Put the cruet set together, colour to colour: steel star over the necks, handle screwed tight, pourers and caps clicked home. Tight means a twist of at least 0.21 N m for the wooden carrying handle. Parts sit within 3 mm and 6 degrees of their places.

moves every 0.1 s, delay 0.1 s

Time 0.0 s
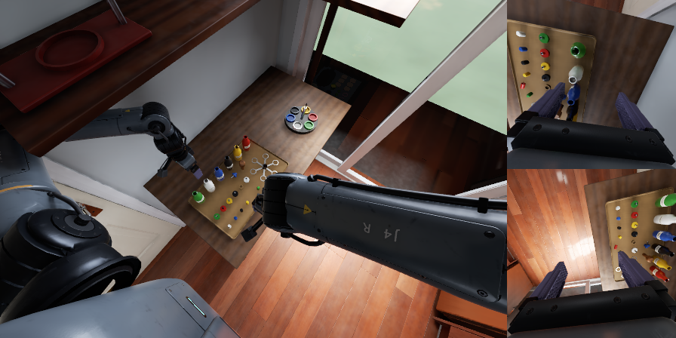C565 R512641275500600500421500561094e553517240 L433674330500600500421500561094e370576307 E537566

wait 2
R498500500500501501500
R494501500500503502500
R490501501500505504500
R486501501500507505500
R483501502499509507500
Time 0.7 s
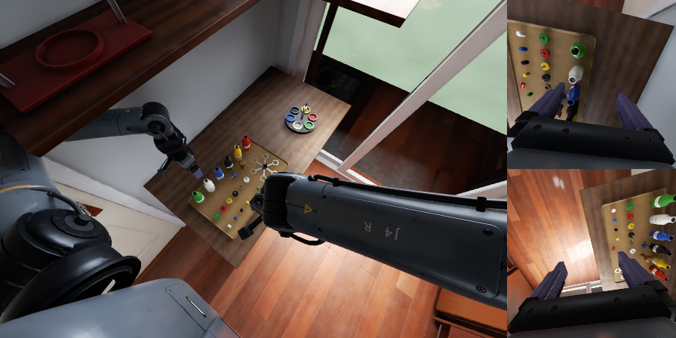C565 R509642275496600500424497565094e554518241 L433674330500600500421500561094e370576307 E537566

R480501502499511508500
R477500502498513509500
R474499502498515511500e517519504
R472497504497517513500
R470495505496519514500
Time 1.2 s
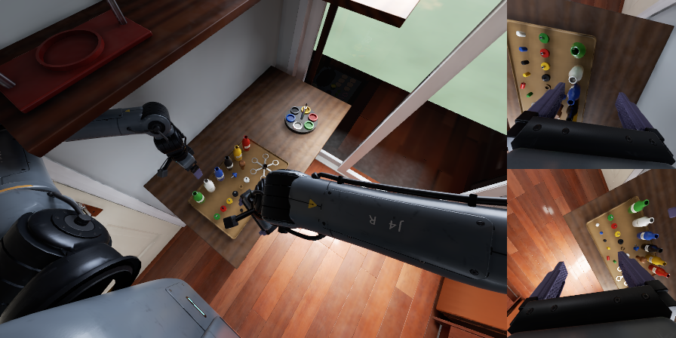C565 R496642276478598500444487582094e560525243 L433674330500600500421500561094e370576307 E537566

R469494507494521515500
R469492508492523516500e521530502
R470489510491525517500e523533500
R472487512489527518500e523534498
R474486514487528519500e522538497
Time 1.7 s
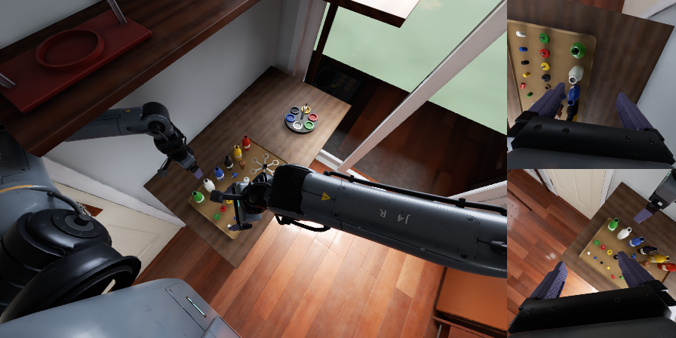C565 R479637281451587503489490599094e571540244 L433674330500600500421500561094e370576307 E537566

R477484517485529519500
R481482520483530521500
R485481523482531522500e520544491
R490481527481531523500e516548490
R495481531480531524500e514549486
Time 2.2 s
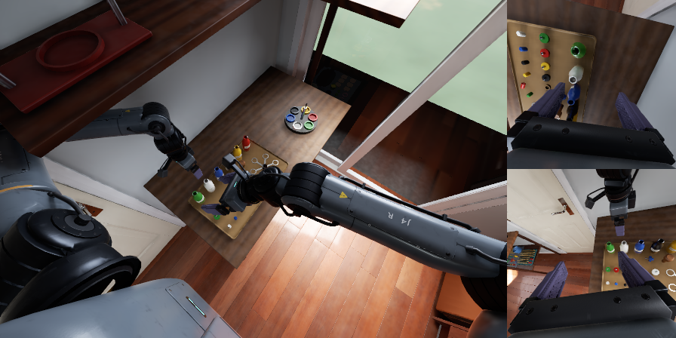C565 R469628292425565515541527587094e581562241 L433674330500600500421500561094e370576307 E537566

R502483533479531525500e512549483
R511485535477532526500e510548480
R521490536475532527500e508548477
R530496536474532528500e506549473
R538504535473532529500e504548470
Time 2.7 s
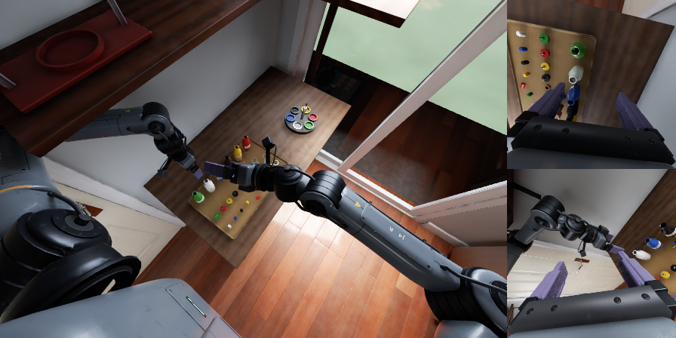C565 R475620311417537542552580531094e588588231 L433674330500600500421500561094e370576307 E537566

R546513532472533529500e501546467
R554521528472533530500e499544464
R560530522472533531500e498541461
R565540515472533531500e496538458
R569548507473533531500e493535456
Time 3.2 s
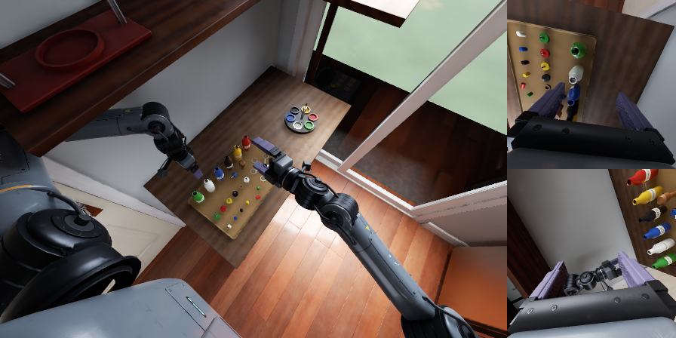C565 R504631326437526573496593464094e588612213 L433674330500600500421500561094e370576307 E537566

R571555498474534531500e492531454
R574560490476535530500e490528454
R574559483479536526500e488525456
R577555479482537519500e484523459
R579546476484539510500e479521466
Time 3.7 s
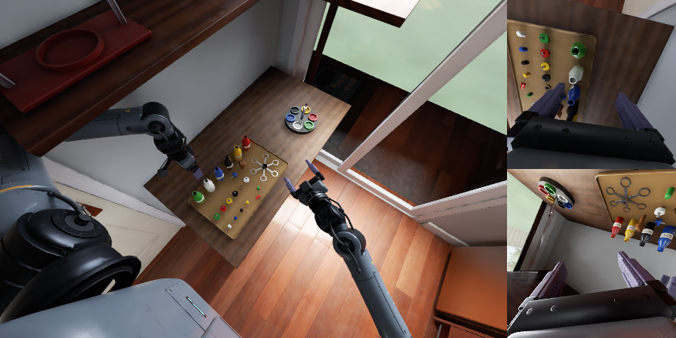C565 R544662321476539589424550458094e583629188 L433674330500600500421500561094e370576307 E537566

R578534474485538503500e477518474
R575522473485537502500e477516484
R576510473487538506500e478514493
R576498474491541511500e480512502
R574490472495544516500
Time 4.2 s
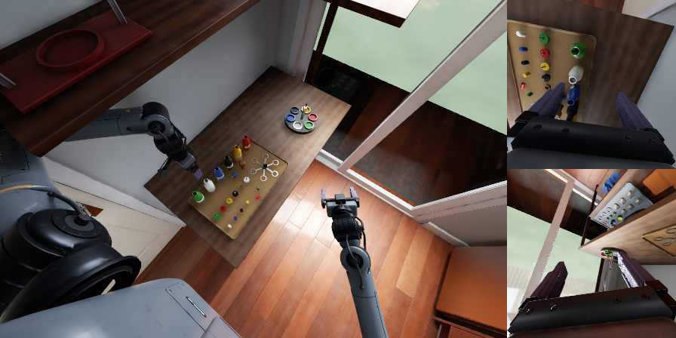C565 R587676305531562572406533511094e572638175 L433674330500600500421500561094e370576307 E537566

R567488469499545520500
R557491464501544521500
R545496460501542521500
R534500458501540520500
R525504458500537520500
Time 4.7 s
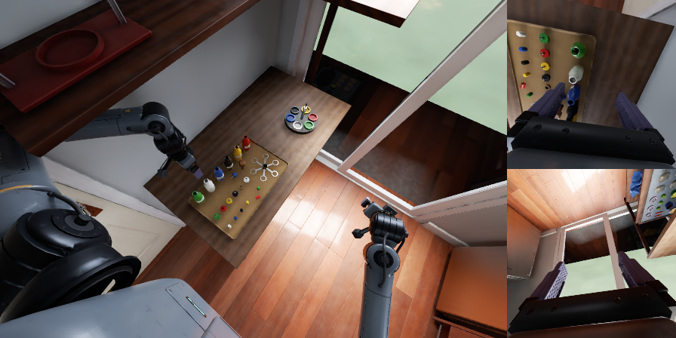C565 R618674285548580536439502579094e562643180 L433674330500600500421500561094e370576307 E537566

R517506459500535520500
R509507461500532519500
R502507464500529518500
R498507467499527517500
R495507471499524515500e493502505
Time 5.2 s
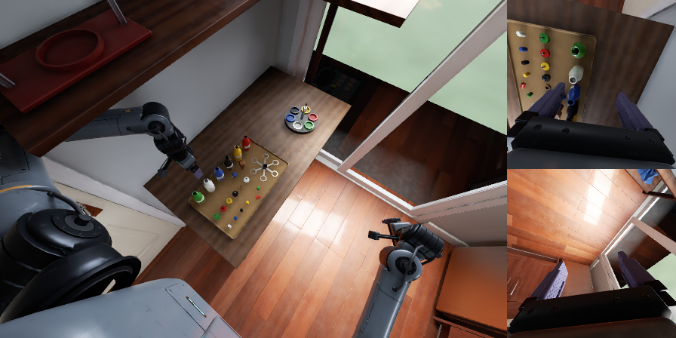C565 R624679261530595510499490599094e556645185 L433674330500600500421500561094e370576307 E537566

R493507475499521514500
R491507477499519513500
R491505482499516511500
R492504485499513509500
R493504488499510508500
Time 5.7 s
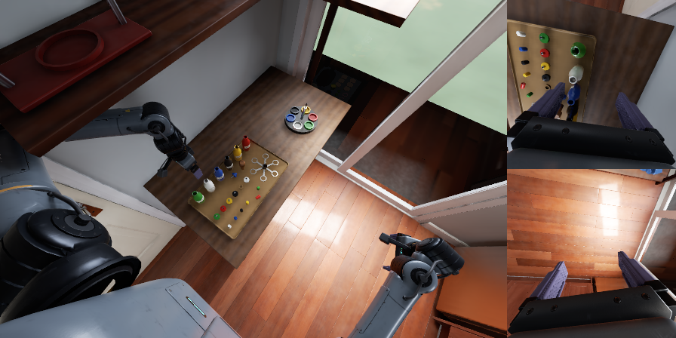C565 R620682249508600501537496593094e553646187 L433674330500600500421500561094e370576307 E537566

R494503492499507506500
R497501495499505503500
hold
R500500499
hold
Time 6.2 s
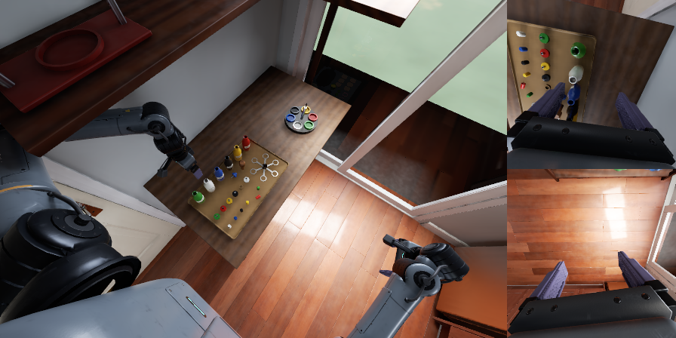C565 R618683245500600500546500589094e552646187 L433674330500600500421500561094e370576307 E537566

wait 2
B500499501
B500498505
B501496511
R500500500500500501500 B502493518
B502490524
B502488529
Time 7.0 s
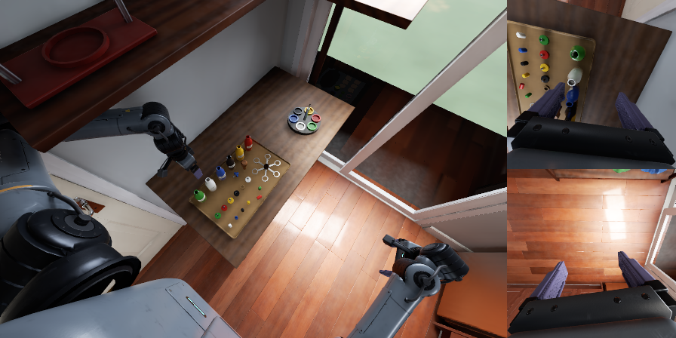C565 R618683246500600500545500589094e553646188 L432674330500600500420500560094e369576306 E537566

B503486534
B503484540
B504482545
B505480550
B505479555
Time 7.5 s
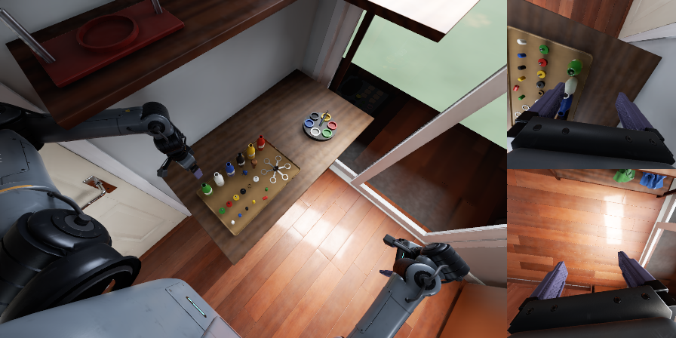C565 R618683247500600500544500590094e553646188 L431674329500600500420500559094e369576305 E537566

B505477559
B506475563
B506473567
B507472571
B507471574
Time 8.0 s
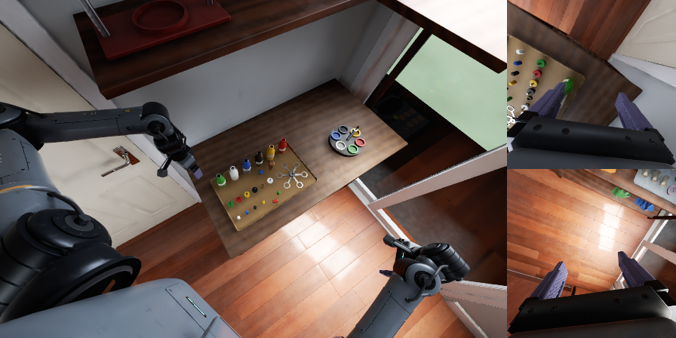C565 R624686248500600500543500590094e560649188 L436676326500600500419500558094e373579301 E537566

B508470576
B508469579
B508468581
B508467582
B508467583
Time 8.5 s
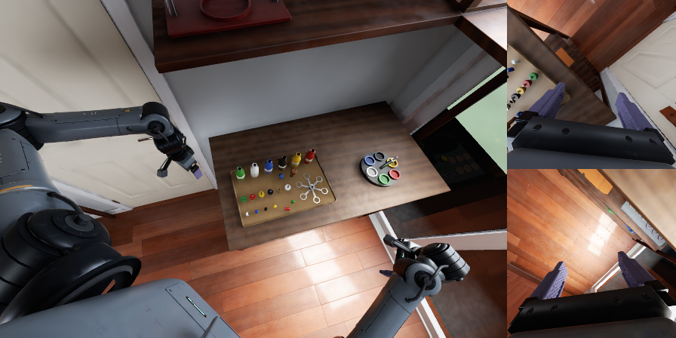C565 R624686248500600500543501591094e560649188 L435676326500600500418500558094e373579300 E537566

B509467584
B509467584
B508467584
B508467584
B508467583
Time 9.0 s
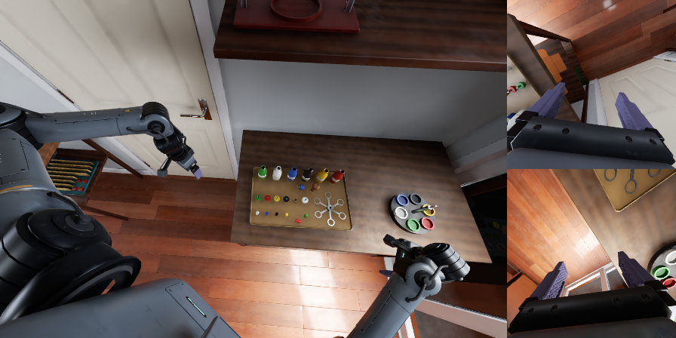C566 R622686248500600500543501590094e558649188 L433677326500600500418500558094e371579301 E537566

B508468581
B508469579
B508470577
B508470575
B507471572
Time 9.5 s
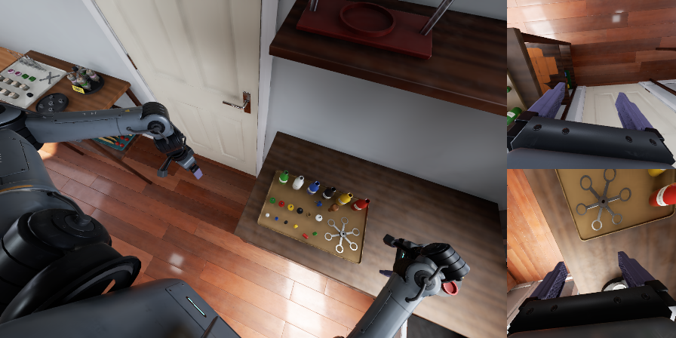C566 R619685249500600500543501590094e555647188 L430675327500600500418500558094e368577301 E537566

B506473568
B506475564
B506476560
B505478556
B504480552
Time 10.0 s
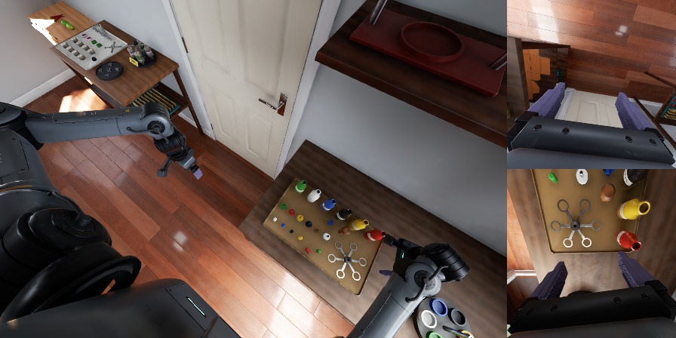C566 R619685248500600500543501590094e555647188 L431675327500600500419500558094e368577302 E537566

B504481547
B504483542
B503485537
B502488531
B502490525
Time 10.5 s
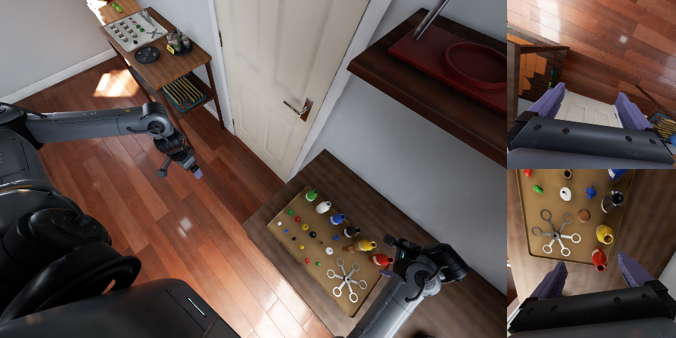C565 R621685251500600500545500589094e555647193 L434675335500600500420500560094e371577311 E537566

B502492519
B501495514
B500497508
hold
hold
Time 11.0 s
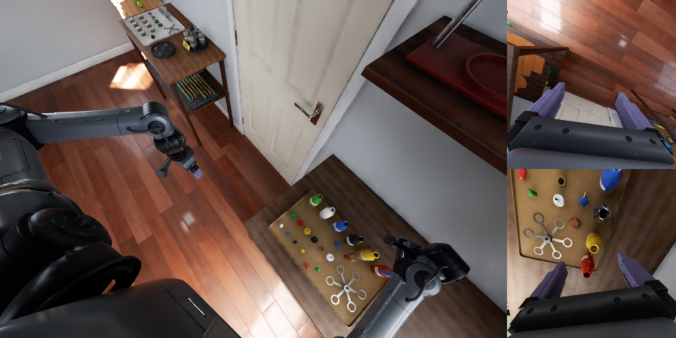C565 R620685250500600500546500589094e554647192 L435675335500600500421500561094e372577312 E537566

hold
hold
hold
R500498500 L500498500
R500492500e500492500 L500492500e500492500
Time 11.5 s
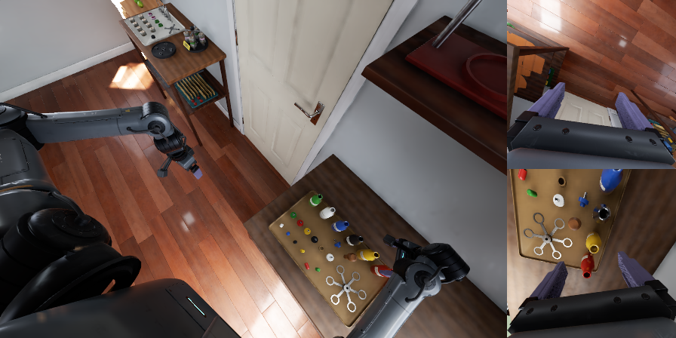C565 R620685250500600500546500589094e554647192 L435675335500600500421500561094e372577313 E537566

R500485500e500484500 L500485500e500484500
R500480501e500479500 L500480501e500480500
R500480500e500479500 L500480500e500480500
R500484500e499483500 L500484500e500484500
R500493500e499491500 L500493500
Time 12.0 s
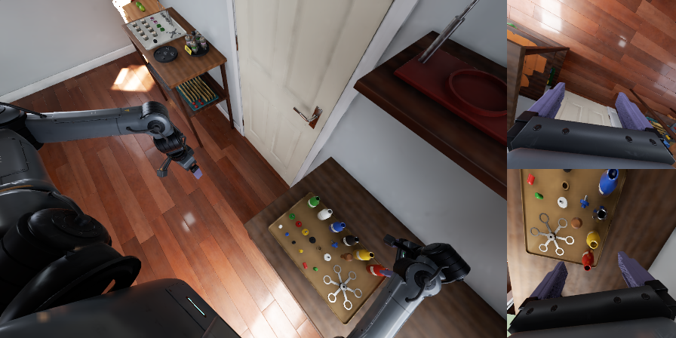C566 R619683246500600500545500589094e553647187 L433674329500600500420500560094e370577306 E537566

hold
hold
hold
hold
E499500
E486500
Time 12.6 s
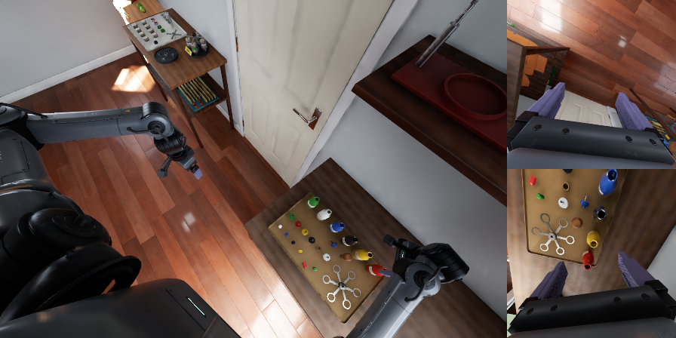C566 R622685246500600500545500589094e556647187 L436675329500600500420500560094e373578305 E537566

E461500
E429500
E398500
E373500
E357500
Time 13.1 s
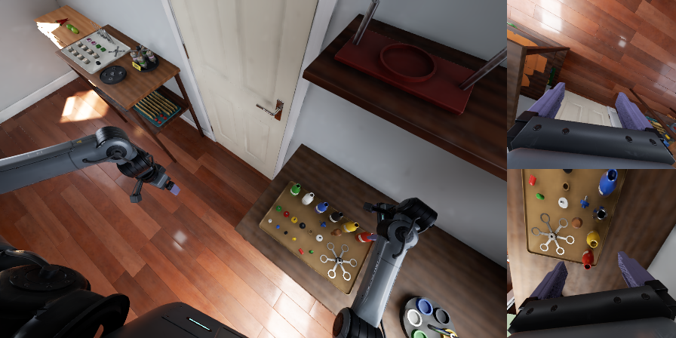C565 R612683274500600500522500597094e563646201 L411674310500600500408500539094e356576272 E519566

E353500
E361500
E381500
E410500
E446500
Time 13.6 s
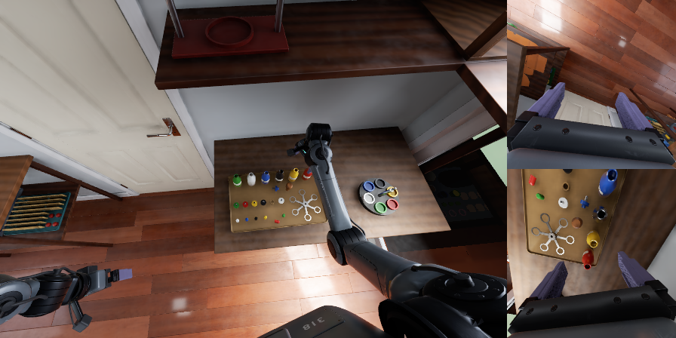C566 R551686343500600500448500585094e566648256 L382676228500600500407500464094e369579162 E476566

hold
hold
hold
hold
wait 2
R500496500
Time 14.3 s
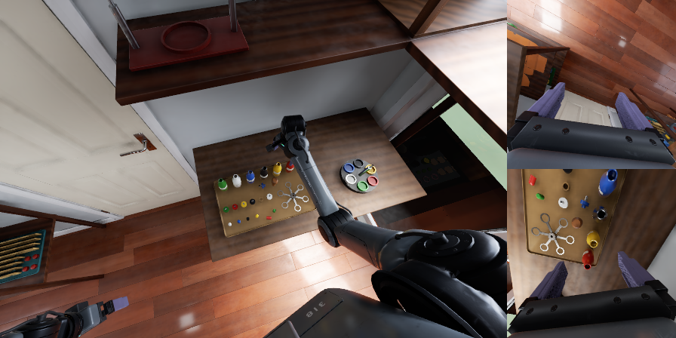C565 R531683349500600500434500575094e561646266 L384674207500600500414500449094e383576140 E469566

R499495500
R497504500501499500500
R495516500500499500460
R495528499500499500460
R495534500500499500460
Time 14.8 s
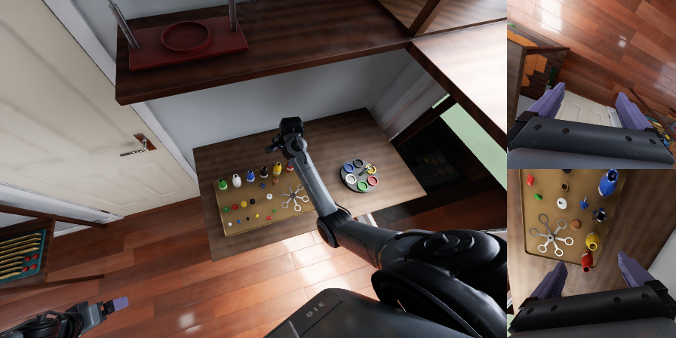C565 R530687349500600500434500575094e560646266 L384674207500600500414500448094e383576140 E469566

R497532499500499500500
R498525500500499500460
R500517500500500500473
R500510500
R500505500
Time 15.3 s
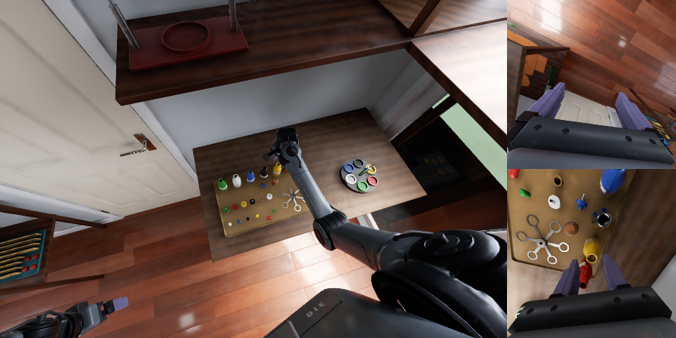C565 R529701349500600499433501574044e557646264 L384674207500600500414500449094e383576140 E469566

R499503500
hold
R500500500
hold
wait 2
R500504500
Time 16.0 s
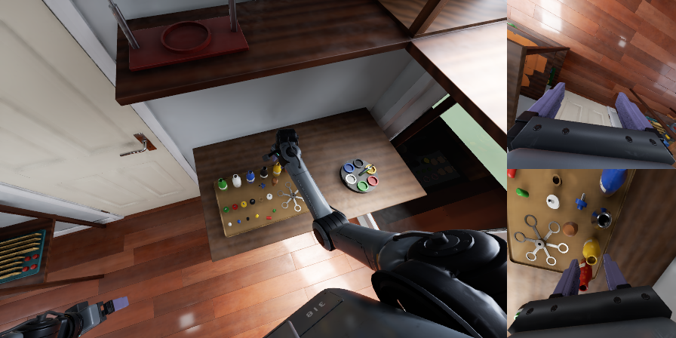C565 R528702349500600500433500574044e557646263 L384674207500600500414500449094e383576140 E469566

R500508500
R500513500
R500516500
R500514500
R500510500
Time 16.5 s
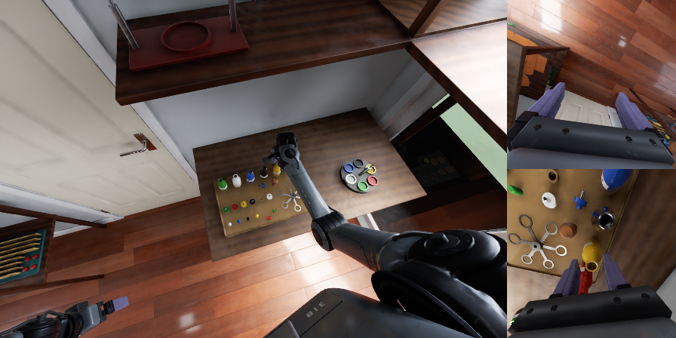C565 R528708349500600499433501574044e556646263 L384674207500600500414500449094e383576140 E469566

hold
hold
R500500500501500500460
R500500500500500500460
R500500500500500500460
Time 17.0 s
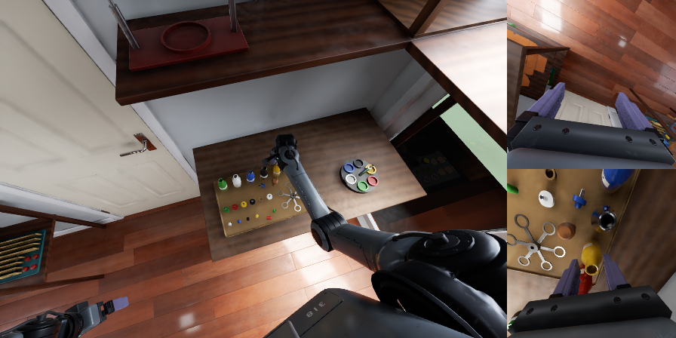C565 R529710349500600500433500574044e555646263 L384674207500600500414500449094e383576140 E469566

hold
hold
R500500500500500500464
hold
hold
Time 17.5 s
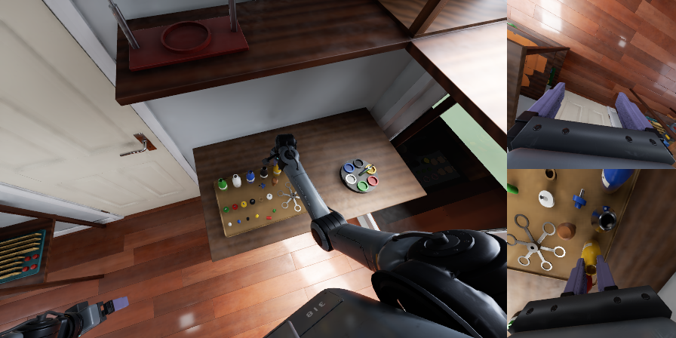C565 R528710349500600500433500574021e555646263 L384674207500600500414500449094e383576140 E469566

hold
hold
hold
hold
hold
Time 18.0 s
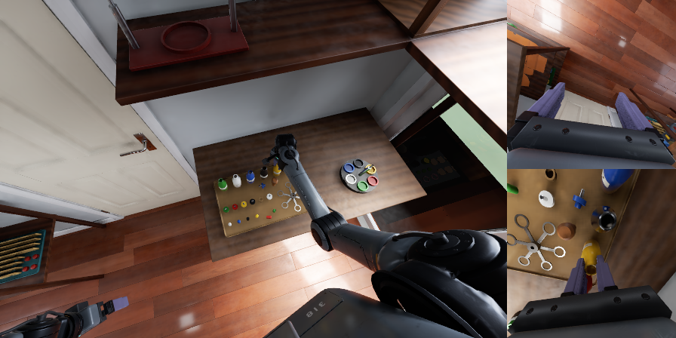C565 R528710349500600500433500574021e555646263 L384674207500600500414500449094e383576140 E469566

hold
hold
hold
hold
hold
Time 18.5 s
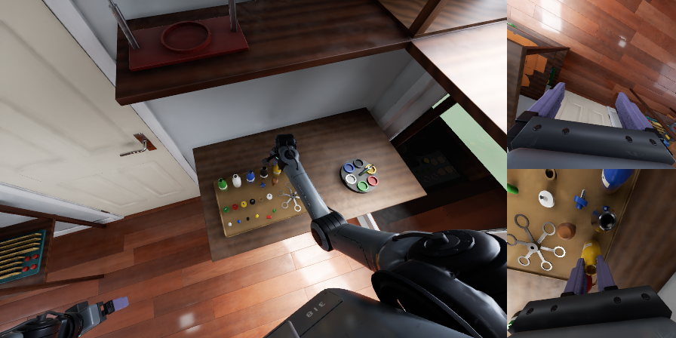C565 R528710349500600500433500574021e555646263 L384674207500600500414500449094e383576140 E469566

hold
R500494500
R501487499500501500500
R508483494500503500500
R518483487500505500500
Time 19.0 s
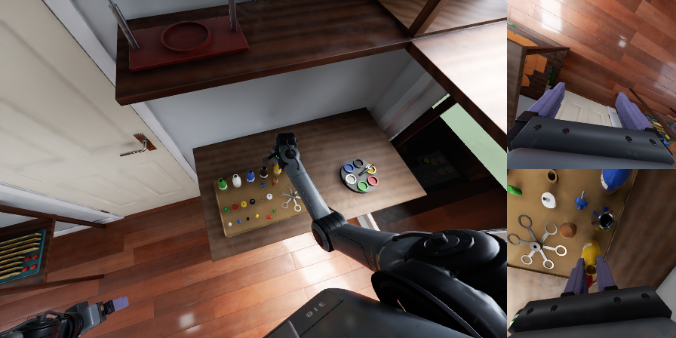C565 R529706348500600500434500575021e556647263 L384674207500600500414500449094e383576140 E469566

R532486482500507500500
R543490481500508500500
R551493486499509500500
R554495493499509500500
R555496500500510500500
